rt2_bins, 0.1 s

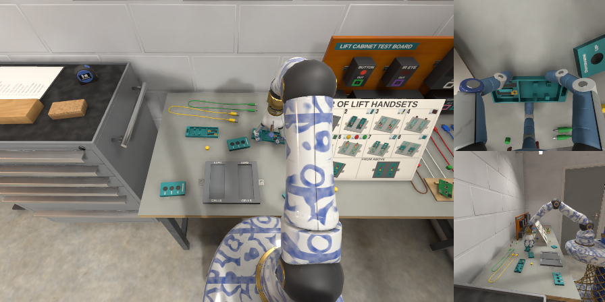R 588 -23 18, 0 1 -100, 68 74 1, 65, tips 0 -40 146, 34 18 145, -38 21 146. Base. Camera 13 151 727, 58 0 -82, 0 -100 0

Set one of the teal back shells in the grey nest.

0 127 128 133 128 128 127 167 128 128 128 128 128 127 128 128 128 128 128 128
